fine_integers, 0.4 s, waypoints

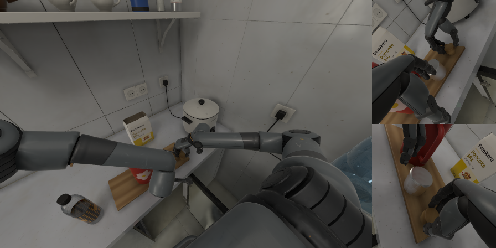R 499 -239 51, -1 0 -100, 64 77 0, 32, tips 17 20 124, 25 69 125, 6 69 126, -14 65 121. L 395 -113 94, 0 0 -100, -94 33 0, 83, tips 17 3 124, 28 -96 125, 6 -96 125, -17 -97 121. Base. Camera 121 -43 679, 64 -38 -67, -51 -86 0
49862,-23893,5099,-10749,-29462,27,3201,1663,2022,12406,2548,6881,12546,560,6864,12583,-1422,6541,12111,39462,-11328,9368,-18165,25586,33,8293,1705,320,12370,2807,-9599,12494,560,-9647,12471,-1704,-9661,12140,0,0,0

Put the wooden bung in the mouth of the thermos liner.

49801,-24015,4855,-10759,-29432,57,1428,2067,5921,10859,2354,4931,11701,560,5953,12020,-1444,6473,12087,39467,-11354,9338,-18163,25592,50,8279,1719,294,12366,2780,-9557,12480,560,-9648,12455,-1745,-9602,12136,0,-1,0
